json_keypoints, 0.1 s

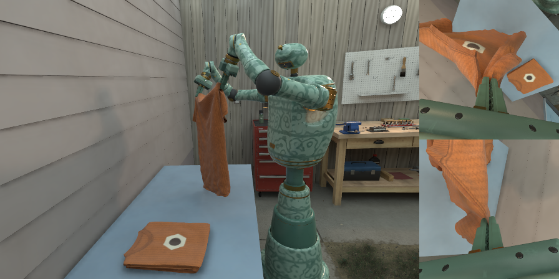R 505 -333 639, 49 26 -83, 83 15 54, 2. L 424 27 696, 32 -36 -87, -12 90 -42, 3. Base. Camera 680 1123 723, -15 -95 -25, -98 18 -7
{"right": {"points": [445.9, -364.4, 739.1, 495.5, -334.4, 633.4, 514.2, -331.2, 645.5]}, "left": {"points": [384.9, 70.6, 800.8, 422.2, 37.8, 691.0, 425.1, 16.9, 700.7]}, "base": [0.0, 0.0, 0.000]}

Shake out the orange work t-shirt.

{"right": {"points": [441.7, -357.5, 769.1, 497.7, -337.5, 664.4, 514.0, -333.9, 675.7]}, "left": {"points": [381.9, 73.3, 799.5, 421.8, 39.2, 691.1, 424.6, 21.3, 699.6]}, "base": [0.1, -0.1, 0.001]}
